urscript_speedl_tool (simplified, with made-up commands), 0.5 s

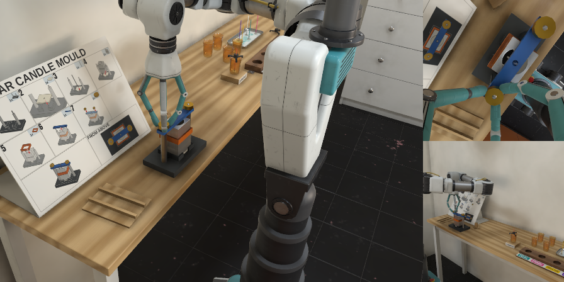R -84 582 855, 0 100 0, 90 0 -43, 22, tips 0 -17 198, 17 7 198, -12 11 198. Base. Camera 718, 4 59 81, 100 -6 0

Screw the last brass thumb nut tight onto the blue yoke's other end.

speedl(in_tool([0.000, -0.001, 0.000, 0.00, 0.00, 0.28]), a=5)
rq_move(246)
set_thumb([0.000, 0.000, 0.000])
set_index([-0.003, 0.009, 0.001])
set_middle([-0.001, -0.005, -0.001])
set_base([0.000, 0.000, 0.000])
